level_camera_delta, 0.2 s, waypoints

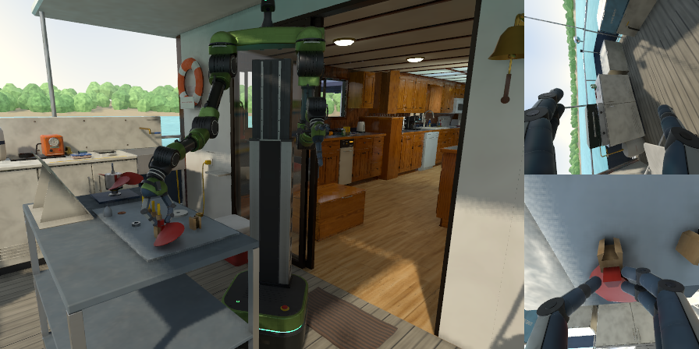R -354 378 1063, 24 93 -27, 75 0 66, 27, tips 0 -23 145, 12 22 146, -12 20 147. L 226 125 1181, -1 37 -93, 1 93 37, 126, tips 0 75 145, 12 -74 147, -12 -74 147. Base. Camera 456, 0 20 98, 100 0 0

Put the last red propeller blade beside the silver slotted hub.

R500501501500500500499t500504500i500497500m500500500 L500500500i500500500m500500500 B500500500
